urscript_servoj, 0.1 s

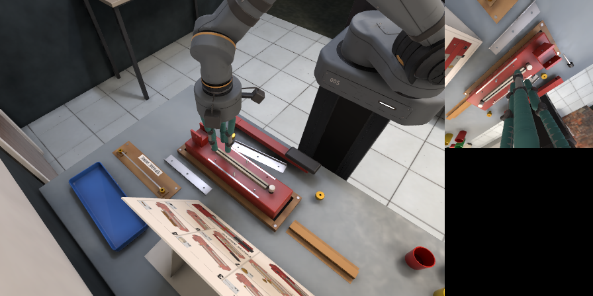R joints -50 98 43 98 -12 47 -62, 426 -169 113, -1 1 -100, 4 -100 -1, 26. Torso joints 782. Base. Camera 724 129 665, -42 -42 -80, -68 74 -3
servoj([-0.8765, 1.7050, 0.7484, 1.7022, -0.2140, 0.8219, -1.0791])
rq_move(204)
set_torso([0.782])
set_base([0.000, 0.000, 0.0000])

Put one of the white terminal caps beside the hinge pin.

servoj([-0.8123, 1.6963, 0.7841, 1.6457, -0.2168, 0.8364, -1.1049])
set_torso([0.783])
